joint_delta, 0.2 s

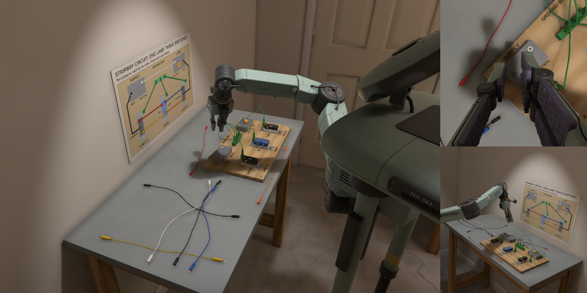R joints 44 112 -75 98 -87 94 72, 784 57 176, 36 -9 -93, -26 -96 -1, 17. Torso joints 618. Base. Camera -180 715 823, 69 -48 -54, -58 -81 -2

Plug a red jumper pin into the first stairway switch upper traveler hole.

R399512458417542546620500
